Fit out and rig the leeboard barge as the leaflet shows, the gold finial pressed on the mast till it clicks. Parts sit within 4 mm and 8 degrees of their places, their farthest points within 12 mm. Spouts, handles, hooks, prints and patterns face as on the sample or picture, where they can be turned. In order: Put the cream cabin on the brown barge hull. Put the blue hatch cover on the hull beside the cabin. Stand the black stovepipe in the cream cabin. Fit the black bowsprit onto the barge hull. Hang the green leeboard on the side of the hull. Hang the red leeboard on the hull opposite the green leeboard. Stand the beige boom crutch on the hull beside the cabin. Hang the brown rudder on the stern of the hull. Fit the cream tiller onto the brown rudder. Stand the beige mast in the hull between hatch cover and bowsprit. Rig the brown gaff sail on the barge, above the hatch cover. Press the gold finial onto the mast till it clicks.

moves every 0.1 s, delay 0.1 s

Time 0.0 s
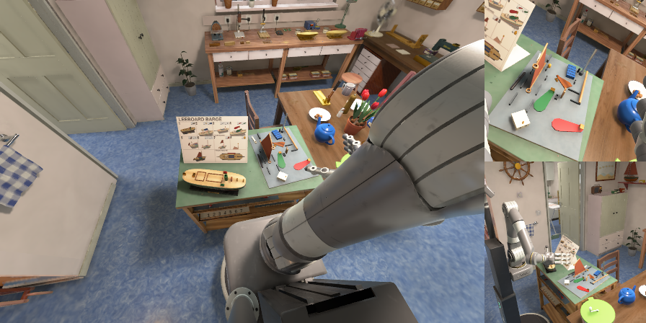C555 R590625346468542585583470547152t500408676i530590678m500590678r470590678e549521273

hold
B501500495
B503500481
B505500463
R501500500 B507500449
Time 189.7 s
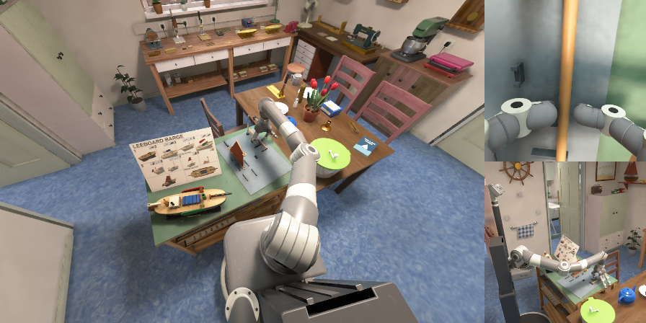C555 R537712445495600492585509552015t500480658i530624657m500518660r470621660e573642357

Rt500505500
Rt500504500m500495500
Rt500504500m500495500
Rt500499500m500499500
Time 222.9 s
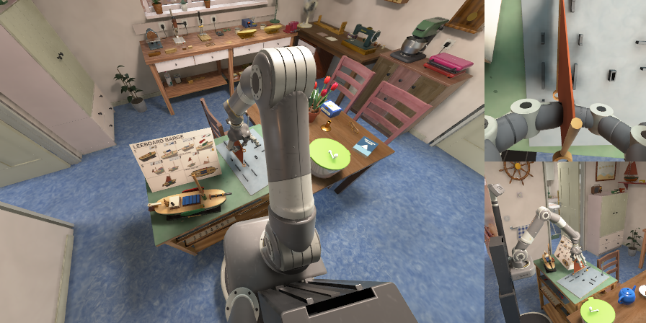C555 R502675399507600504583492555000t500488657i530596675m500507659r470597676e524540327

R496465486500496500500
R495454481500494500500
R495449479500493500500
R494447479499493500500
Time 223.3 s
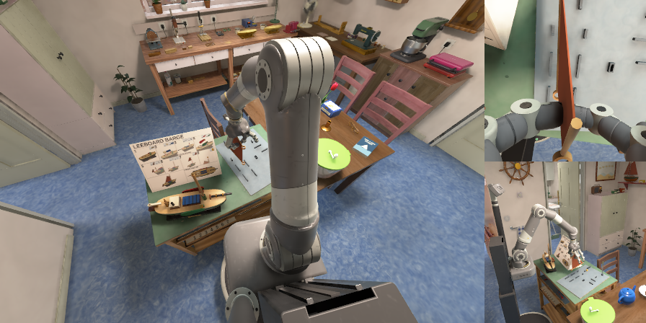C555 R501661393506600505580492560000t500488657i530595676m500507659r470595677e526533316

R494447479499493500500
R494447479499493500500
R494447478499493499500
R494447479499493499500
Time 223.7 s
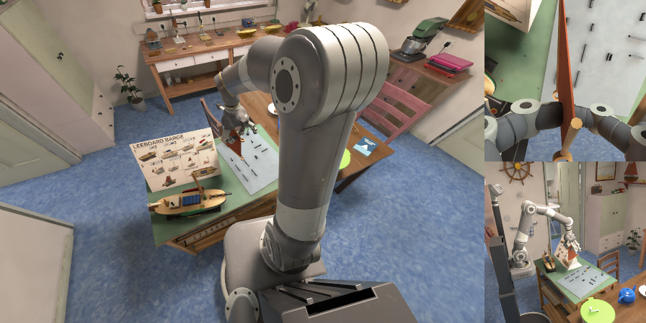C555 R498638383505600506573492568000t500488657i530595676m500507659r470595677e529525298

R494447479499493500500
R493448478499493500500
R491449475499492500500
R487453472499489500500
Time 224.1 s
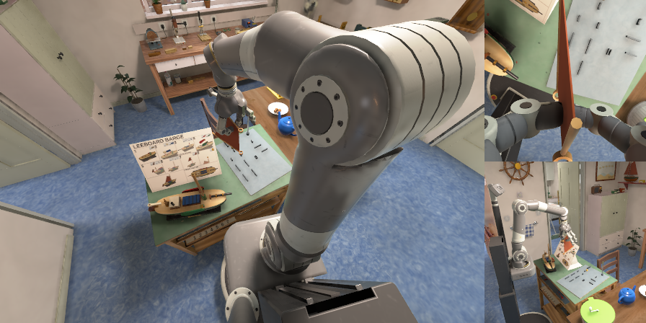C555 R495614374505600506565492576000t500488657i530595676m500507659r470595677e532522282

R480465466499485500500
R473478461499482499500
R466489459499479499500
R460497461499478500500
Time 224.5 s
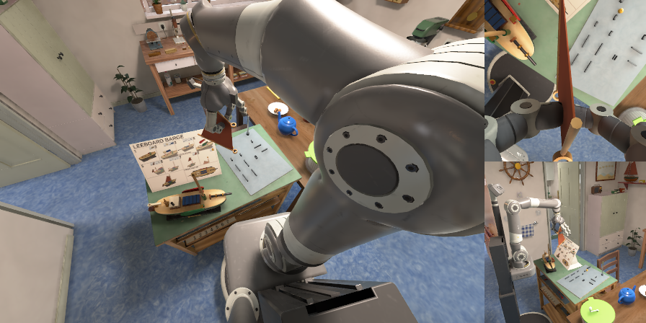C555 R487599359504600507547492588000t500488657i530595676m500507659r470595677e535521270

R455500467499477500500
R451500473499477500500
R447500480499477500500
R447501486499479501500
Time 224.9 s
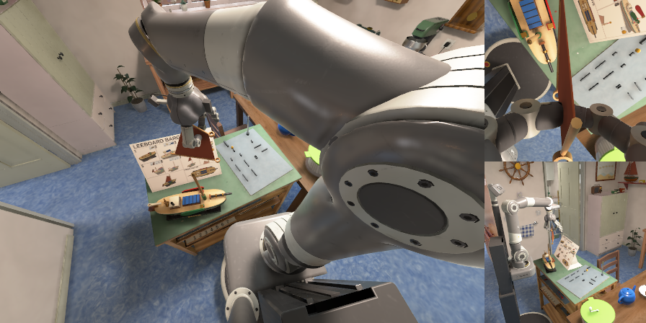C555 R467598344502600508514492599000t500488657i530595676m500507659r470595677e534521268

R454503491499482501500
R464506493500486501500
R479512496500492501500
R492515499500497501500
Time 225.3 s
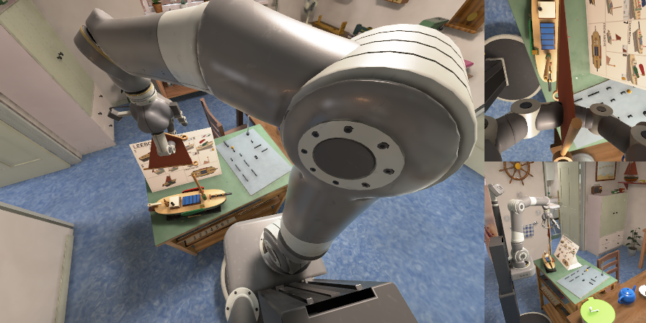C555 R447599339500600507485493599000t500488657i530595676m500507659r470595677e528521278

R499510501500499501500
hold
R500500500
hold
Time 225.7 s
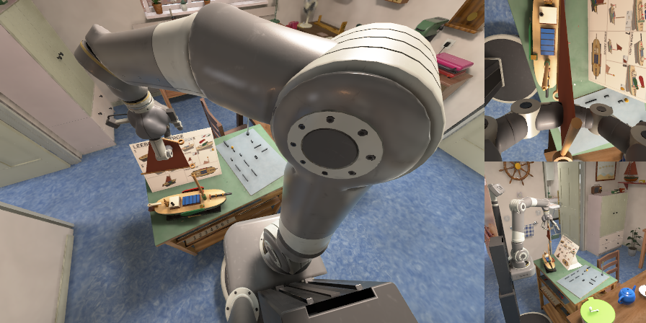C555 R444603338499600507482493598000t500488657i530595676m500507659r470595677e527522279

R501500499
R501501493
R501503487499501501500
R501504485
